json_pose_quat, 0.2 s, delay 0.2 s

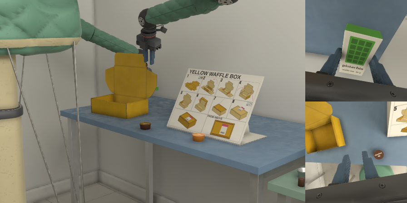R 560 99 311, 19 35 -92, 38 -89 -26, 26. L 871 717 77, 31 7 -95, -20 98 0, 57. Base. Camera -365 -1690 509, 46 87 -19, 88 -47 -1
{"right": {"position": [0.560, 0.099, 0.311], "rotation": [0.158, -0.963, -0.179, -0.126], "gripper": 0.026}, "left": {"position": [0.871, 0.717, 0.077], "rotation": [0.157, -0.100, 0.982, 0.018], "gripper": 0.057}, "base": [0.000, 0.000, 0.000]}

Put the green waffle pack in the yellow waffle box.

{"right": {"position": [0.559, 0.100, 0.311]}, "left": {"position": [0.782, 0.712, 0.168], "rotation": [0.156, -0.119, 0.980, 0.019], "gripper": 0.056}}
